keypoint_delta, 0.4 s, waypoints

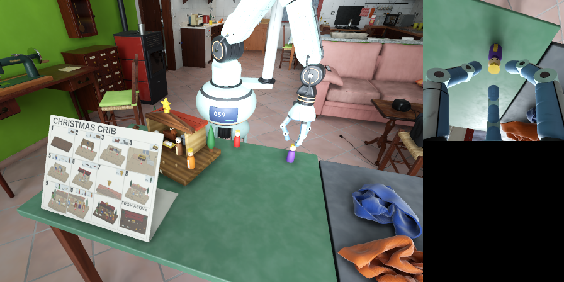R 331 455 726, -6 99 -8, 83 1 -55, 41, tips 0 -29 146, 25 14 147, -25 14 146. Base. Camera 559, 0 54 84, 100 0 0

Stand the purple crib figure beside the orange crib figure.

R500560499504501501493500501t500500500i500500500m499501500 B500500500
